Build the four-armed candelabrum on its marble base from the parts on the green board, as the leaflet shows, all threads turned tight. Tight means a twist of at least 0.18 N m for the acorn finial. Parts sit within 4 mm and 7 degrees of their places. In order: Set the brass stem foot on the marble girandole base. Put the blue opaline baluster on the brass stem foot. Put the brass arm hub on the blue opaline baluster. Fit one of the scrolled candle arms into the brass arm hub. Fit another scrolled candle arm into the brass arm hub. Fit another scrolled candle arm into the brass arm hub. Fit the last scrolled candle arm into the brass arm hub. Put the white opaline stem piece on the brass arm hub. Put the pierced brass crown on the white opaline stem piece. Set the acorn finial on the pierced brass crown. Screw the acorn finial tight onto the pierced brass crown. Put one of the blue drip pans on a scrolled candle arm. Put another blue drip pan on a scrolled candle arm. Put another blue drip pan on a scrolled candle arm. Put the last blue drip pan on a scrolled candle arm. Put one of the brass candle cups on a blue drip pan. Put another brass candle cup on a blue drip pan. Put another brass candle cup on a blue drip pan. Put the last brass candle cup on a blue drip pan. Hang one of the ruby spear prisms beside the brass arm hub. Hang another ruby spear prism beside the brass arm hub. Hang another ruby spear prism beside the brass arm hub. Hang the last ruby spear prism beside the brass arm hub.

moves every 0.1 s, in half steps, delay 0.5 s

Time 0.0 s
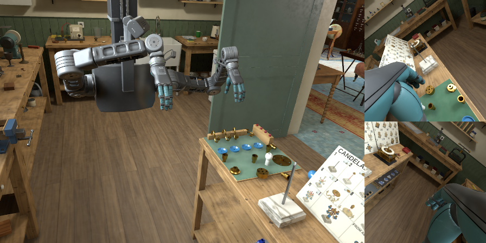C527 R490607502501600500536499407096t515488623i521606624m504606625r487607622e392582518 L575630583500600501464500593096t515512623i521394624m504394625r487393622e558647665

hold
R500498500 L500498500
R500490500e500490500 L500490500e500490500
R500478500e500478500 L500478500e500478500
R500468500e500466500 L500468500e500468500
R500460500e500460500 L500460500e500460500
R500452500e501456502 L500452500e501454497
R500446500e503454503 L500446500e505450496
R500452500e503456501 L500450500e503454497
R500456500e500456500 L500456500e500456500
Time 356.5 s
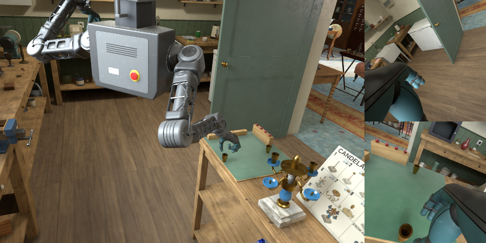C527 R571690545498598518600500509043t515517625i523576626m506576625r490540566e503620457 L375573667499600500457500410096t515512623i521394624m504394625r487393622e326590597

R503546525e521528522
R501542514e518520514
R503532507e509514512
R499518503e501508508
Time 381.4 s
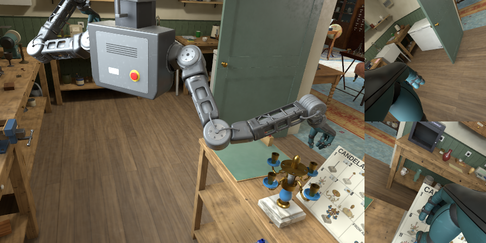C527 R647641488497599510598501518016t515532623i524563624m506564624r490540564e540623464 L375573667499600500457499410096t515512623i521394624m504394625r487393622e326590597

R502532615499494498500
R492546612499494498500
R486554608497496499500
R483560605497496499500
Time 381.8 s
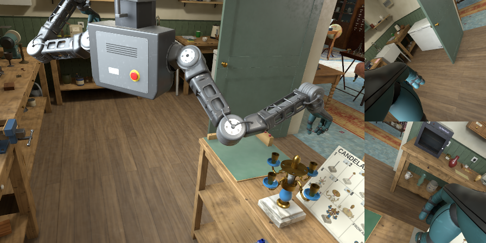C527 R655638512496600508598502521024t515528624i524566625m506567625r490540566e553620469 L375573667499600500457499410096t515512623i521394624m504394625r487393622e326590597

R483560605
R483560605499496498500
R482560603497496499500e529504542
R482558603497496499500
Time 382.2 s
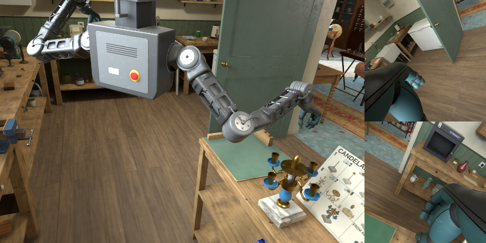C527 R655645535497600506597501525024t515528624i524567626m506567625r490540566e561619475 L375573667499600500457499410096t515512623i521394624m504394625r487393622e326590597

R484558603497496499500
R485558605499496498500
R485560605499496498500
R483556599499496498500
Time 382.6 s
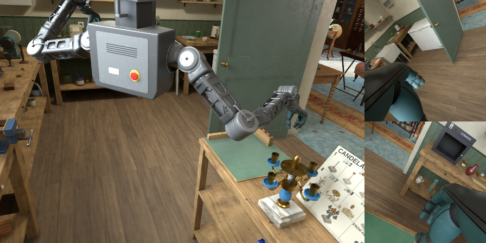C527 R651657557498600504596501527024t515527624i524567626m506567625r490540566e566621482 L375573667499600500457499410096t515512623i521394624m504394625r487393622e326590597

R484550592497496499500
R489540571
R494528550499498498500
R496514523
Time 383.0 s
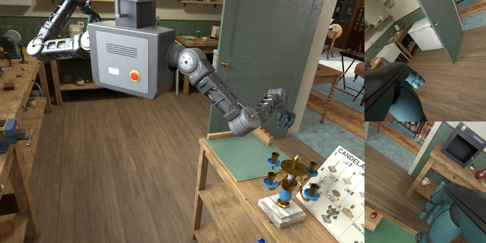C527 R648670579498600502596501530024t515527624i524567626m506567625r490540566e571623495 L375573667499600500457499410096t515512623i521394624m504394625r487393622e326590597

R498504507
hold
hold
R498522507
